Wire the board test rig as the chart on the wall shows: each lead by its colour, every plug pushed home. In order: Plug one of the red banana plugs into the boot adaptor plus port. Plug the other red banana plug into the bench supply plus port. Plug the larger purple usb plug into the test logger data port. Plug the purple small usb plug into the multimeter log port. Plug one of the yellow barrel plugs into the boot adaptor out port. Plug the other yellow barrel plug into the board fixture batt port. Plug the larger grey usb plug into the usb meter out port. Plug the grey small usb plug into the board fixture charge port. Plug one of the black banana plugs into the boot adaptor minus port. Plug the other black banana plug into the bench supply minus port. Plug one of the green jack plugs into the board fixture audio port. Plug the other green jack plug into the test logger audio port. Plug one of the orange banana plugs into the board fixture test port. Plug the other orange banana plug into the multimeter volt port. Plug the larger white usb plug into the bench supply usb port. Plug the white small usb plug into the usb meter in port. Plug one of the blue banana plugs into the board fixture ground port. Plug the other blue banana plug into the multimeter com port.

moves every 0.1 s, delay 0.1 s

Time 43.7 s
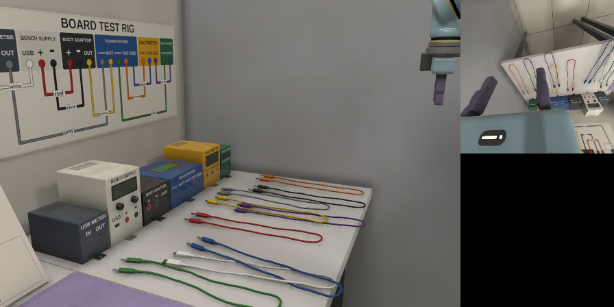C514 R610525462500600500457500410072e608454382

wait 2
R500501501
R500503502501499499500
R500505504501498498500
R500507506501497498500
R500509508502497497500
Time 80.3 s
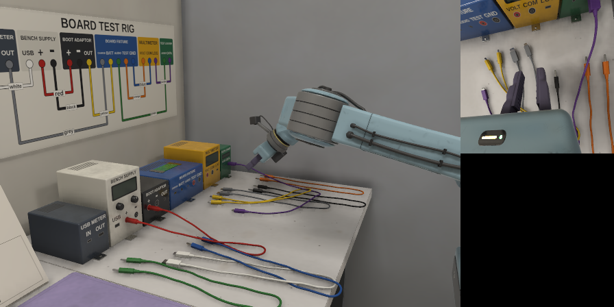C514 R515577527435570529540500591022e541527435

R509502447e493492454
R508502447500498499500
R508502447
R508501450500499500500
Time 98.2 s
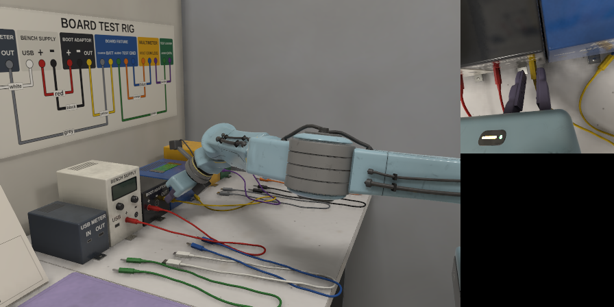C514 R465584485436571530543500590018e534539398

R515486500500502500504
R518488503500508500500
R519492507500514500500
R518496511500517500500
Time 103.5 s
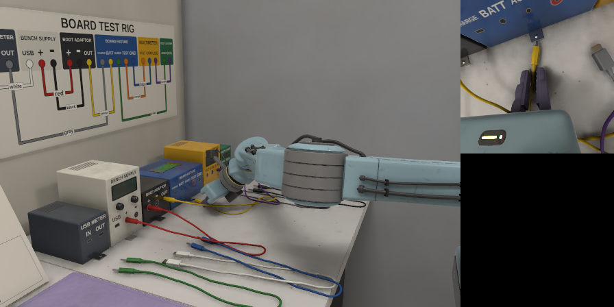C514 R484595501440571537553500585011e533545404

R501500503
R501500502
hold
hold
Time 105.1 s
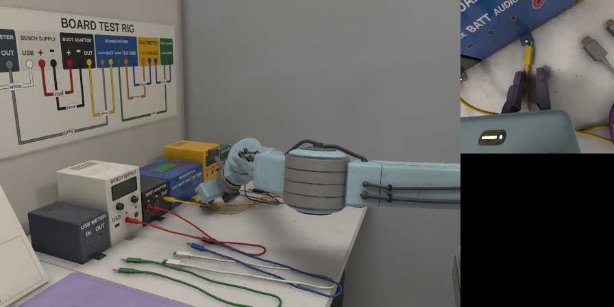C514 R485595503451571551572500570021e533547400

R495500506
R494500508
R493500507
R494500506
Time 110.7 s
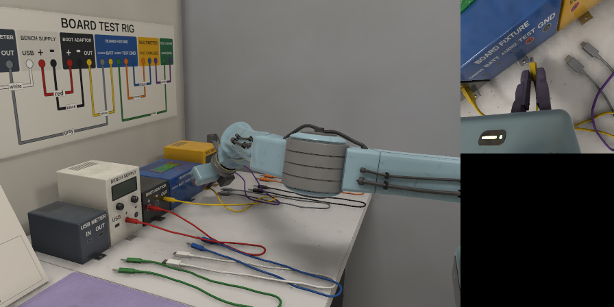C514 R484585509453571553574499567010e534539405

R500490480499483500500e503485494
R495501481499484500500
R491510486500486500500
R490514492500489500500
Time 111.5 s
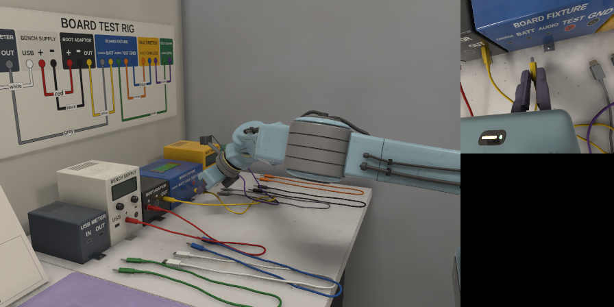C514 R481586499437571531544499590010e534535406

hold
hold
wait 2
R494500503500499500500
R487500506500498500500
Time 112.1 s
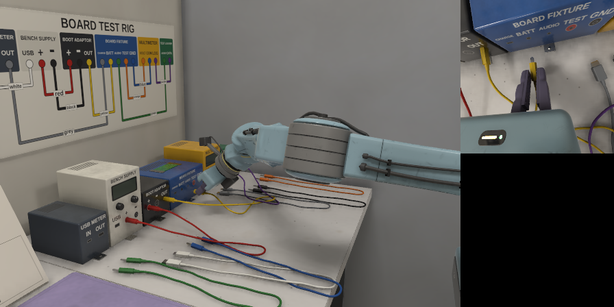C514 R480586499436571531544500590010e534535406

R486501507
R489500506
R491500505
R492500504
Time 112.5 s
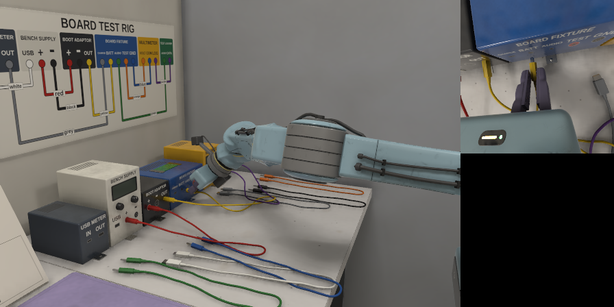C514 R474586502436571530542500591010e534537411

R491500504
R490500505
R490500505
R490500504
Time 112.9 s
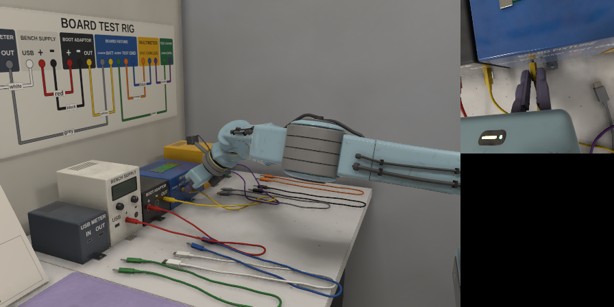C514 R471586504437572529542500591010e534538414

R493500503
hold
hold
R499501500500500500500
hold
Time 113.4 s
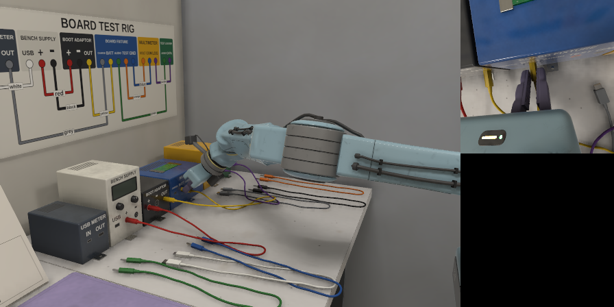C514 R471586504437572529542500591010e534537414

hold
hold
R500500500
hold
hold
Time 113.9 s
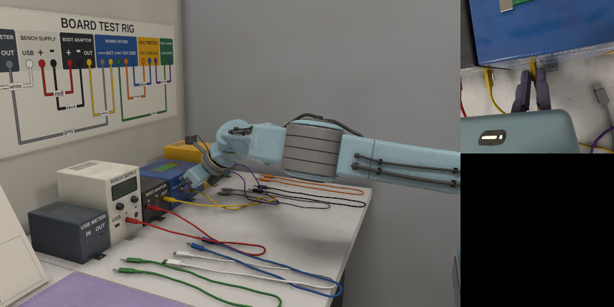C514 R471586504437572529542500591010e534538414

hold
R500500500500500500510
R500500500500500500508
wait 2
R500499500
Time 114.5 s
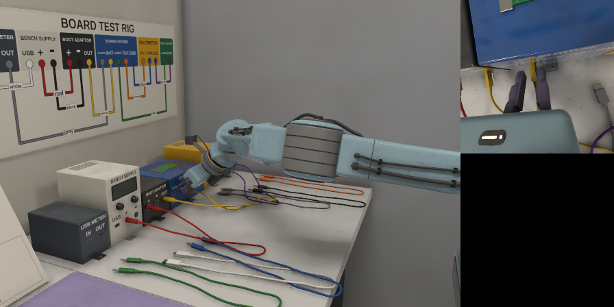C514 R472586504437572529542500591018e534538414

R503494499501500502500
R508487499
R519482499500498501500
R528482502500495500508
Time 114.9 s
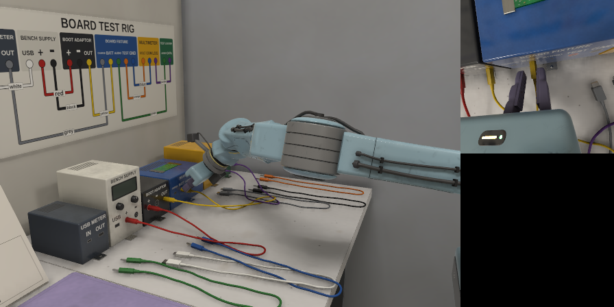C514 R473584504436571530542500591018e535536413

R534488509500494500500
R535495516500494499500
R536499520499494499500e505490523
R535501521499494500500e506492526
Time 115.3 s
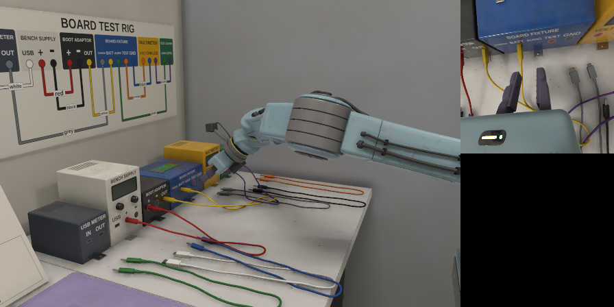C514 R487578507434571525535499594026e537527416

R535502522500493500500e507492529
R535501522500493500500e508493530
R531503521500494500500
R524505518499496500500
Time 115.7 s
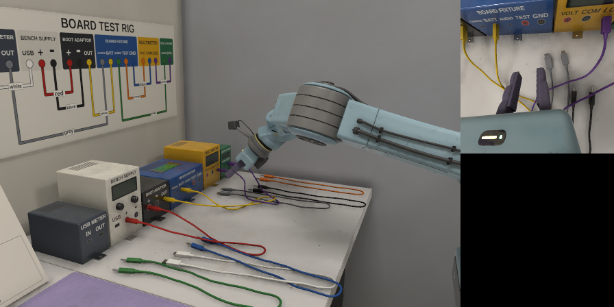C514 R504578517431571517524500597026e540523431

R512506512499497500500
R502506506
R498505502
hold
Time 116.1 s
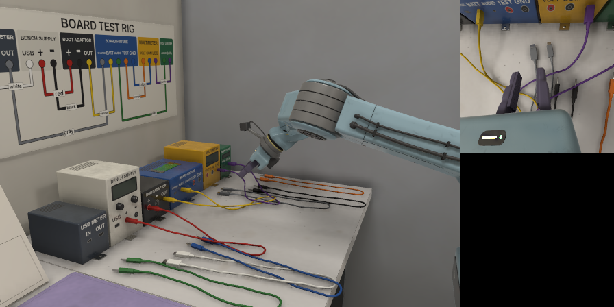C514 R508581522431571514520500598026e542524436

hold
hold
hold
R494507501
R487515503
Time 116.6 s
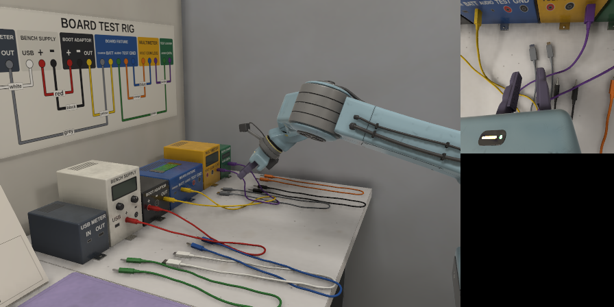C514 R507582522431571514521500598026e542525436

R484520504
R485519503
R486520502
R487519503
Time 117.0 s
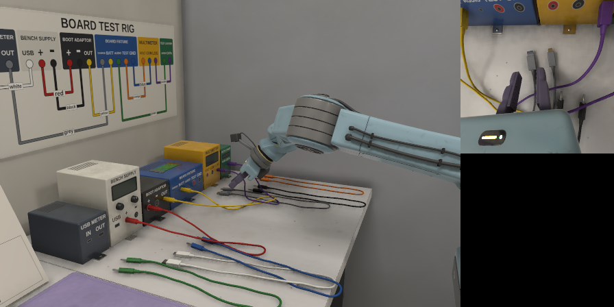C514 R500591523431571514521501598026e540532438

R491514502
R495508501
hold
hold
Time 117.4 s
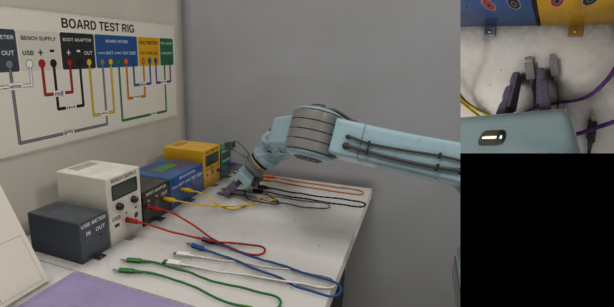C514 R498595524431571514521500598026e540536439

R500500500501501500473
R500500500
R500500500500500500500
hold
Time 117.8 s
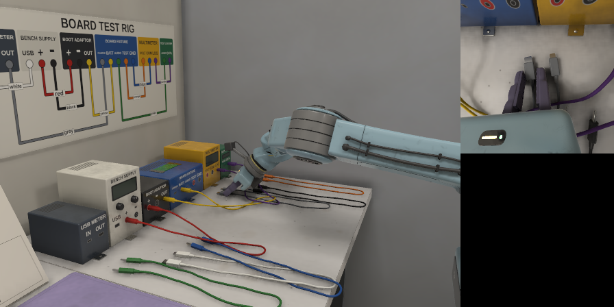C514 R498595524431571515521500598016e540536438

hold
hold
hold
hold
R500491500
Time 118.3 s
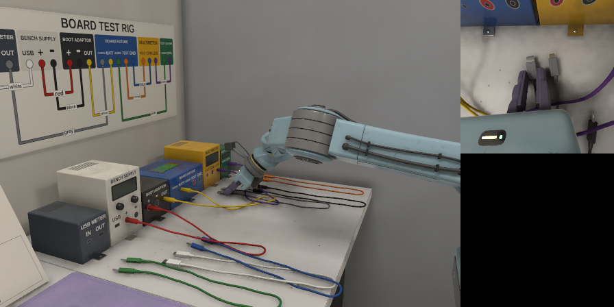C514 R498595524431571515521500598015e540536439

R500481500e501491497
R500470498e501486495
R497465494e502479492
R491466482e499478480
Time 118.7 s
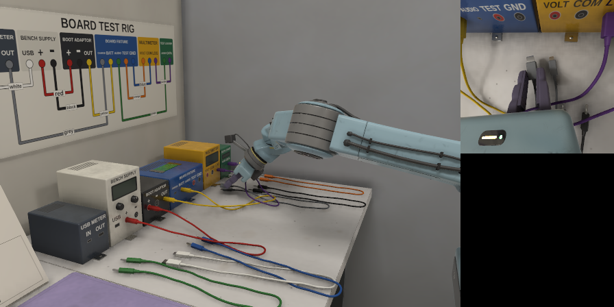C514 R498588524431571515521500598015e540532437

R484475468
R479487458500502499500
R478495456500503500500
R477500454500503500500
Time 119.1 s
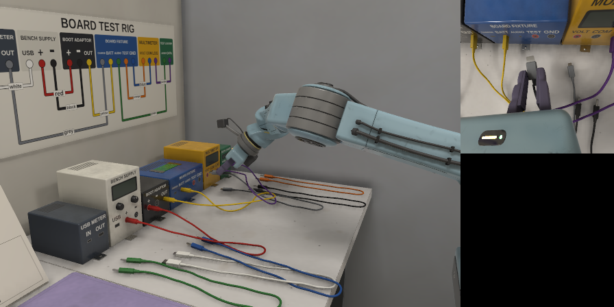C514 R490576509431571516523500597015e538524420

R478500454500504500500e495503453
R478500454500504500500e497505453
R477501453500503500500e500504455
R477500453500503500500e502505456
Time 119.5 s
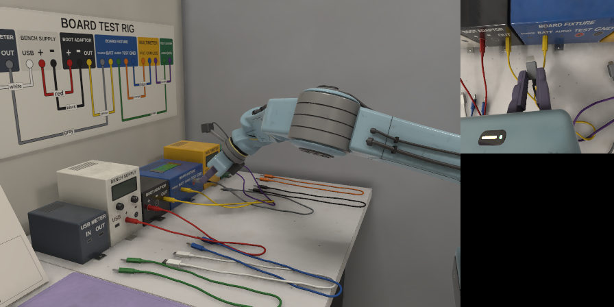C514 R482576492432571519527500596015e537525404

R477500454500504500500e503507458
R477500453500504500500e505506459
R477500453500503500500e506506462
R477499453500503500500e507507464
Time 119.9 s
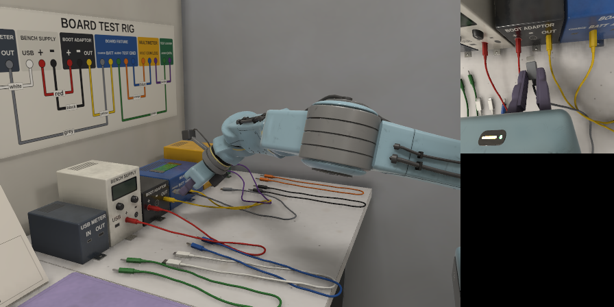C514 R471577469433571523533500594015e539528382

R477500454500504500500e508508466
R478500454500504500500e509508468
R477500453500503500500e509508471
R477501455500503500500e508510475
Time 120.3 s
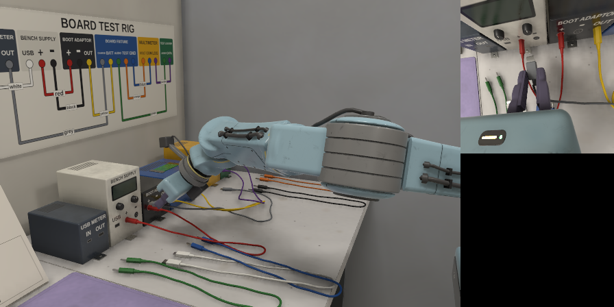C514 R461576448435571527538500592015e542531368

R477504457500504500500
R479513468501503500500
R481520480500502500500
R487519493
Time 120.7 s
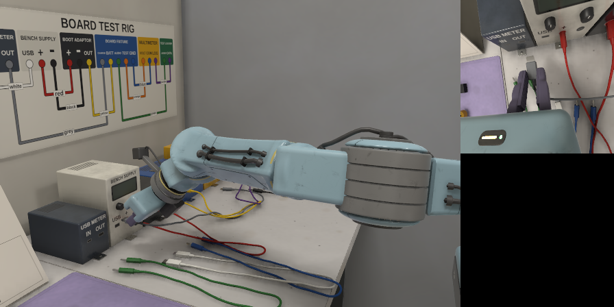C514 R452579433436571530542499591015e544536362

R493513499500501501500
R496508501
R498505500
hold
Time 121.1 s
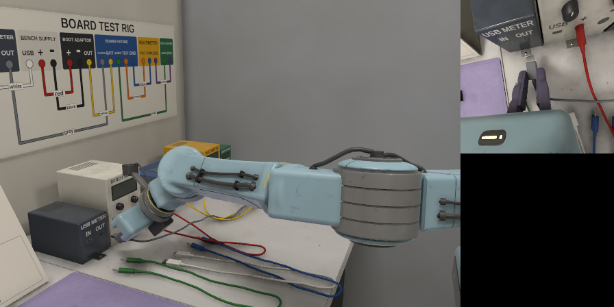C514 R448585432436571531544500590015e542541363

hold
hold
hold
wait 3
R494500503
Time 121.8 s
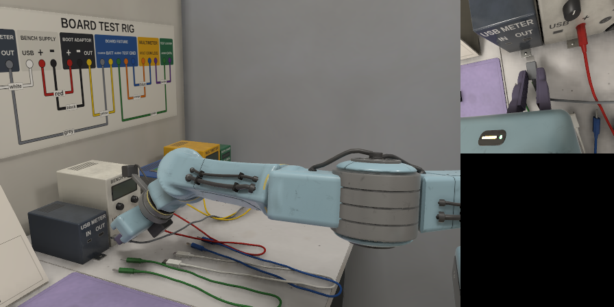C514 R448586432436571531544500590015e542541364

R488500506
R487501507
R489500505
R492500504
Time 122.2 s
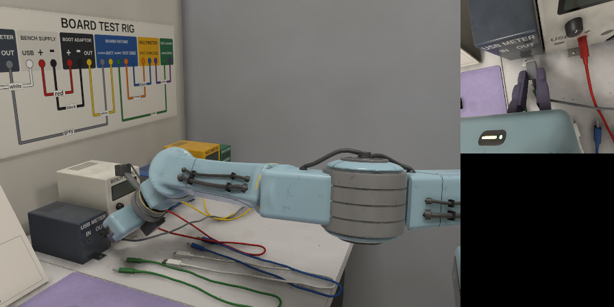C514 R443586434436571531544500590015e540542368

R494500503
R496500501
R497500500
R496499501
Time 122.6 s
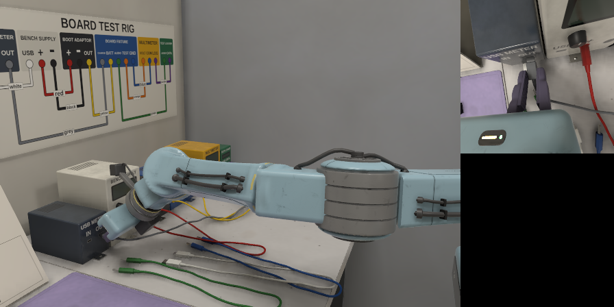C514 R441586435437571531544500590015e539543371

R494499503
R491500505
R489500505500501501500
R491500504
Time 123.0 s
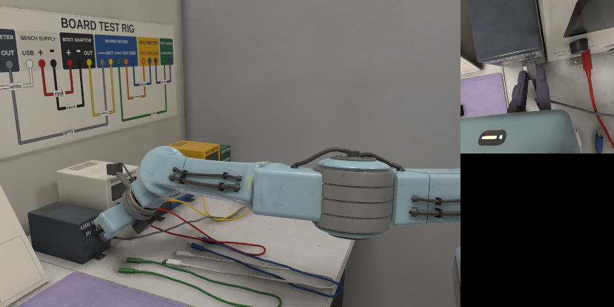C514 R439586436437571531544500590015e538543373

hold
hold
R499501500500500500500
hold
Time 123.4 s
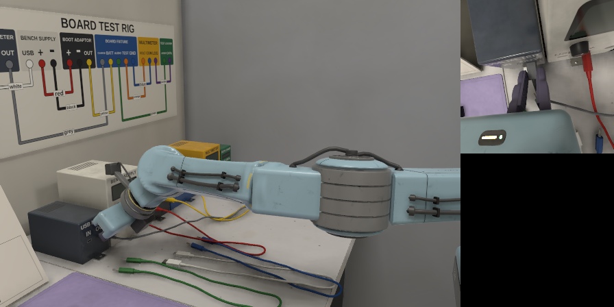C514 R439586436438572531544500590014e538543374

hold
hold
R500500500
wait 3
R500500500500500500510
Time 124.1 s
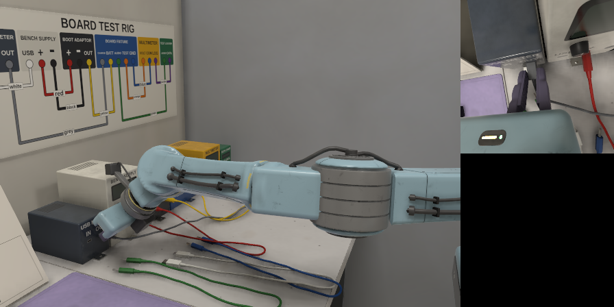C514 R439586436438572531544500590015e538543374

R500500500500500500507
hold
hold
hold
R502496499500500502500
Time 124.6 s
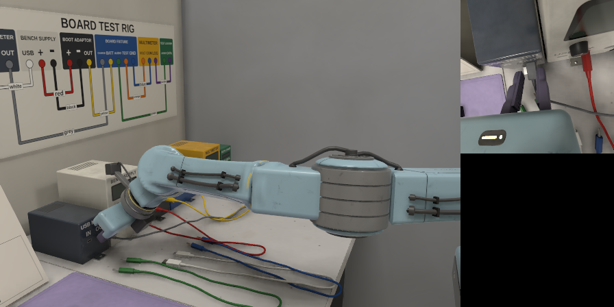C514 R439586436438572531544500590022e538543374

R505490499
R513484501
R523480506
R530483517
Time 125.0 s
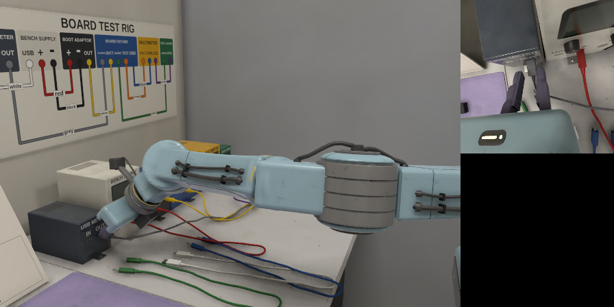C514 R443581436437571531544500590022e540537369

R532492532e503485500
R532499543500499500500e498490511
R532500545500498500500e496490517
R532501544500497500500
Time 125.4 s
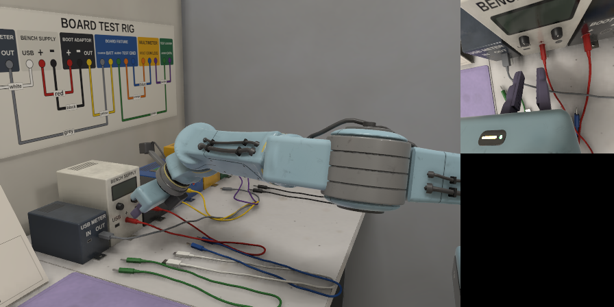C514 R455578448436571530543500590022e541532371

R531501545500496500500
R531501545500496500500
R531500544500497500500e494494531
R531501544500497499500
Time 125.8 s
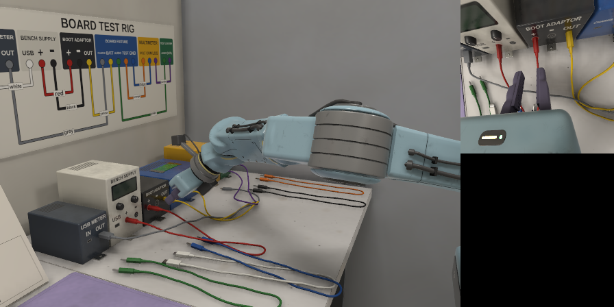C514 R471578469434570526538500593022e538527385

R531501545500497499500
R532500545500496500500
R531500543500496500500e499493540
R531501544500497500500e500496542
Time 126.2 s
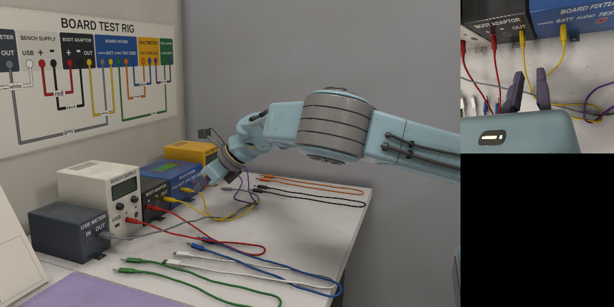C514 R483578486433571524533500594022e537524397

R531501544500497500500e502497545
R532500544500496500500e504497547
R531500544500496500500e507497548
R531501545500497500500e509498549
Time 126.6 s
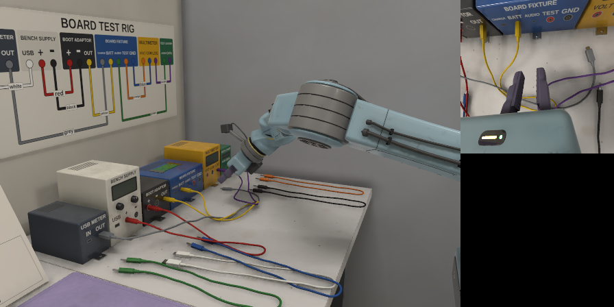C514 R498578508432570520527500596022e539522422

R531501544500497499500e511500548
R527502539500497499500e512502543
R519505532500497500500e511505537
R509506521500498500500e507506524
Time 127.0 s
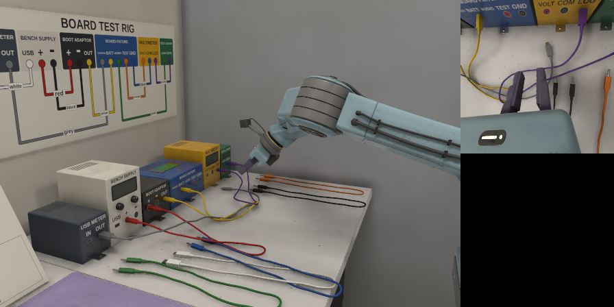C514 R511579526431571516523500597022e544523440

R502506511500499500500e503506513
R498504504e501504506
Re500502501
hold
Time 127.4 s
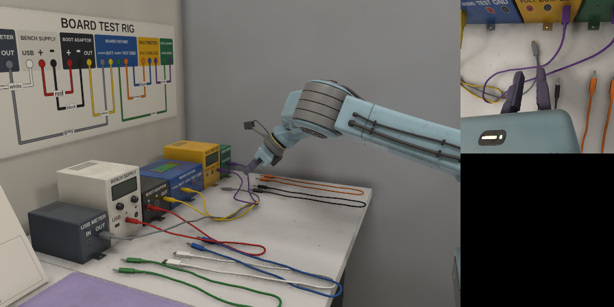C514 R512581530431571515521500598022e545524444

hold
hold
R490508503500499500500
R481515506
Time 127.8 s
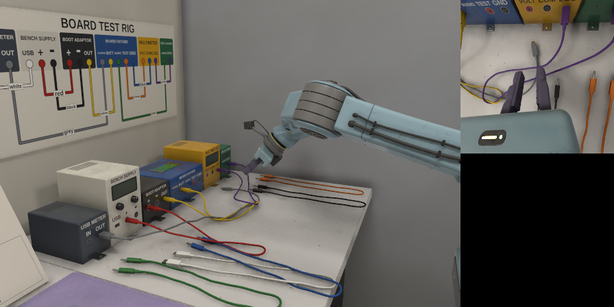C514 R510582531431571515521500598022e545526444

R478520507500498500500
R479519506500498500500
R482520505500498500500
R485519503500498500500
